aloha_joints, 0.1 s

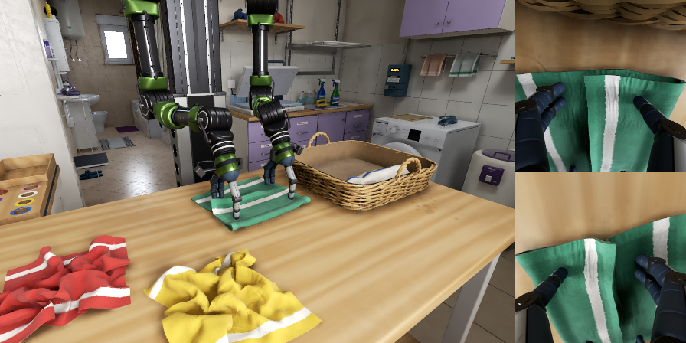R joints -14 -3 97 -9 -59 -166, 491 -134 904, -6 -1 -100, -100 -3 6, 97, tips 0 -57 146, 12 58 146, -12 58 147. L joints -26 -2 96 -18 -62 -149, 471 64 904, -6 0 -100, 100 3 -6, 98, tips 0 58 146, 12 -57 147, -12 -57 147. Torso joints 777. Base. Camera 1112 -398 1263, -80 47 -36, 51 86 0
[-0.447, -0.037, 1.682, -0.319, -1.080, -2.595, 0.78, 0.000, 0.058, 0.146, 0.012, -0.057, 0.147, -0.012, -0.057, 0.147, -0.240, -0.050, 1.697, -0.150, -1.025, -2.895, 0.77, 0.000, -0.057, 0.146, 0.012, 0.058, 0.146, -0.012, 0.058, 0.147, 0.777, 0.000, 0.000, 0.000]

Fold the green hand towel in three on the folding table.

[-0.451, -0.049, 1.689, -0.319, -1.078, -2.589, 0.76, 0.000, 0.056, 0.146, 0.012, -0.058, 0.147, -0.012, -0.058, 0.147, -0.241, -0.065, 1.709, -0.149, -1.023, -2.893, 0.76, 0.000, -0.055, 0.146, 0.012, 0.058, 0.146, -0.012, 0.058, 0.147, 0.777, 0.000, 0.000, 0.000]
